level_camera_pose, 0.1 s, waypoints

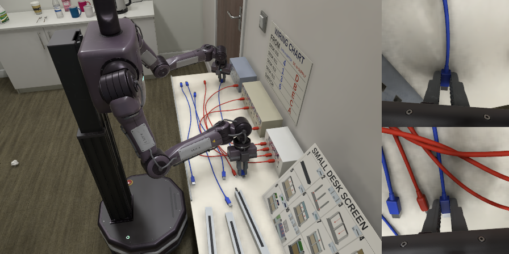R 175 934 785, 5 97 -26, 99 0 16, 14. L 151 932 1513, 9 97 24, -93 0 36, 14. Base. Camera 1699, -3 65 76, 100 4 0
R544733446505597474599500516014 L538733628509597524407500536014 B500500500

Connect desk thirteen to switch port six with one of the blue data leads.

R543729446504597475598500517000 L538729628510596524407501535000 B501500500
